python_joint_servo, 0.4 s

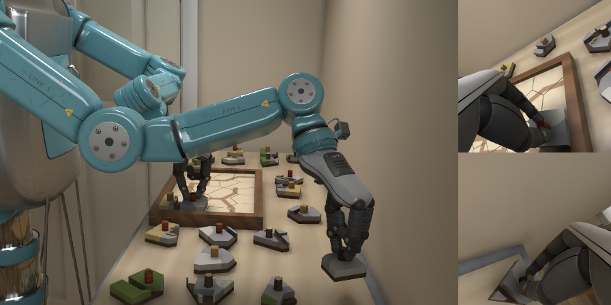R joints 51 5 -4 62 -28 -92 62, 615 -354 91, 0 0 -100, 38 -92 0, 2, tips 15 34 124, 16 58 126, 7 44 70. L joints 68 0 -94 98 30 -109 117, 396 -45 66, 0 -1 -100, -93 -38 0, 2, tips 15 -34 125, 16 -58 126, 7 -44 70. Torso joints 372. Base. Camera 418 -948 377, 5 97 -24, 100 -5 2
right.servo_j([0.895, 0.086, -0.063, 1.074, -0.481, -1.604, 1.086])
right.gripper.move(0.002)
right.move_thumb(0.015, 0.034, 0.124)
right.move_index(0.016, 0.058, 0.126)
right.move_middle(0.007, 0.044, 0.070)
left.servo_j([1.178, -0.007, -1.643, 1.719, 0.525, -1.894, 2.036])
left.gripper.move(0.002)
left.move_thumb(0.015, -0.034, 0.125)
left.move_index(0.016, -0.058, 0.126)
left.move_middle(0.007, -0.044, 0.070)
torso.move(0.372)
base.move(0.000, 0.000, 0.000)

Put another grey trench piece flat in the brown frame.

right.servo_j([0.903, 0.086, -0.062, 1.086, -0.482, -1.622, 1.076])
right.gripper.move(0.000)
right.move_thumb(0.015, 0.038, 0.123)
right.move_index(0.016, 0.055, 0.125)
right.move_middle(0.007, 0.044, 0.069)
left.gripper.move(0.000)
left.move_thumb(0.016, -0.038, 0.124)
left.move_index(0.017, -0.054, 0.125)
